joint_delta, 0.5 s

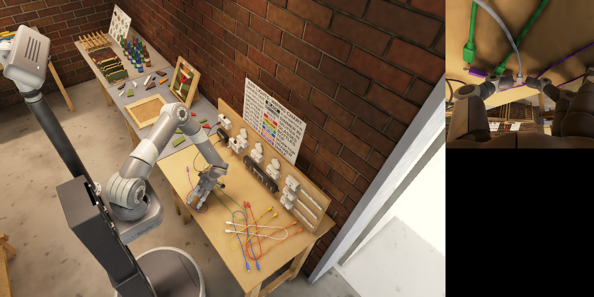R joints -35 74 -30 103 -83 -65 -73, 451 165 854, -29 35 -89, -78 -62 1, 20, tips 0 -23 157, 30 125 157, 0 20 160, -30 124 157. Torso joints 985. Base. Camera 19 -713 2280, 38 56 -74, 83 -56 0

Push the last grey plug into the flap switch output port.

R500504500496496499510485t500506501i500500500m500491500r500500500 B500500500
